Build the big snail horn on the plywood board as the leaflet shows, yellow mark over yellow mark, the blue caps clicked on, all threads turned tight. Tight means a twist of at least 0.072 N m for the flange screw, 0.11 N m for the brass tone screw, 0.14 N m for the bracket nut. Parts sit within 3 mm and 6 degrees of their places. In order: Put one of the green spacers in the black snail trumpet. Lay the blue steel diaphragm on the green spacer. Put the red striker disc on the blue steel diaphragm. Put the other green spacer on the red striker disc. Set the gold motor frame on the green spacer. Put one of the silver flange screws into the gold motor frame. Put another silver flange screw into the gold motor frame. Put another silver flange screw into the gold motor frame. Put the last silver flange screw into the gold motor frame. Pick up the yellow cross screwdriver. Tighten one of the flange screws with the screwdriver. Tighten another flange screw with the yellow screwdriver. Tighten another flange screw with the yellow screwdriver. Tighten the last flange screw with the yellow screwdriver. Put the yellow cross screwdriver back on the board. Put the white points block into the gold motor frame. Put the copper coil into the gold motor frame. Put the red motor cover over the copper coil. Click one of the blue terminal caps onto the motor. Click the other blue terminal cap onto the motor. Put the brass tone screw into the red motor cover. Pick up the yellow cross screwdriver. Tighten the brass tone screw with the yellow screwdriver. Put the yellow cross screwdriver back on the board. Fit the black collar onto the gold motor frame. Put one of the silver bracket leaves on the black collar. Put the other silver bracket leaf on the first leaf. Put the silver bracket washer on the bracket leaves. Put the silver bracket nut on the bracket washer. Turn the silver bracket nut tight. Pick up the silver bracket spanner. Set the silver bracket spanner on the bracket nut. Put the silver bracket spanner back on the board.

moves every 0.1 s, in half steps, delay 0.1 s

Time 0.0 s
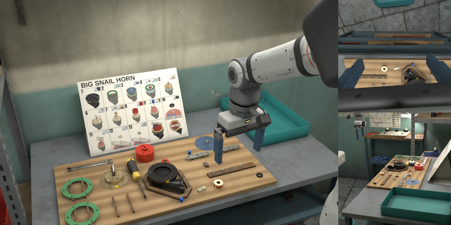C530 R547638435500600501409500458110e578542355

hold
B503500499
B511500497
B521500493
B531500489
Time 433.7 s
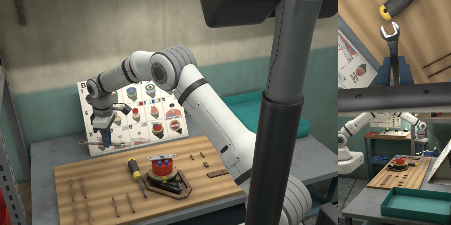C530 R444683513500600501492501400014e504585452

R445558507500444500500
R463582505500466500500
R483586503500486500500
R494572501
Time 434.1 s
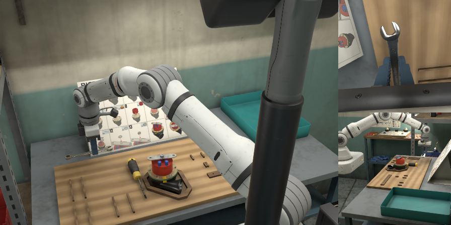C530 R433694514500600500532500405014e495600455

R500552500
R503536499
R503520499
hold
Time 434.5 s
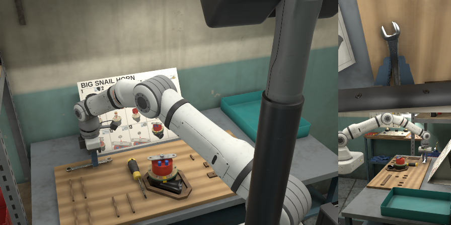C530 R432706514500600500534500406014e493607457

hold
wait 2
R500500500500500500512
hold
hold
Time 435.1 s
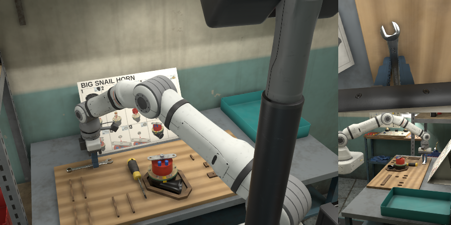C530 R432707514500600500534501406014e493607457

hold
hold
hold
R500486500
R500460500
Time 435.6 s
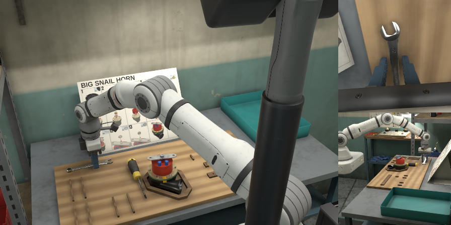C530 R432707514500600500534501406026e493607457

R500426500
R501398498
R501386498
R500382500
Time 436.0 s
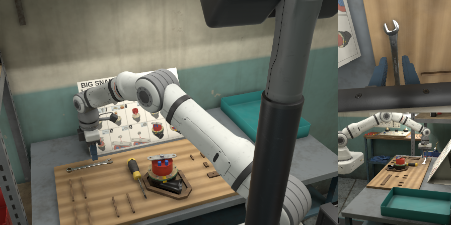C530 R432694514500600501534501406026e495600455

R500394500
R500414500
R500446500
R500476500
